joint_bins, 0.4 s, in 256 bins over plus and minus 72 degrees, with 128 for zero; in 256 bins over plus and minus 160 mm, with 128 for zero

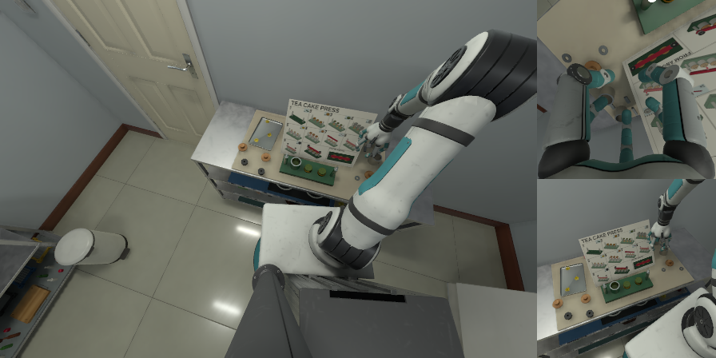R joints 29 33 108 0 40 -25, 508 -249 200, 0 1 -100, 100 -9 0, 66, tips 0 -41 147, 39 -13 146, 24 33 147, -24 33 147, -38 -13 147. Torso joints 797. Base. Camera 1 189 920, 40 2 -91, 6 -100 0

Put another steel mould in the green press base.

137 146 96 128 142 124 106 128 128 128 128 128 128 128 128 128 128 128 128 128 128 128 128 128 128 128
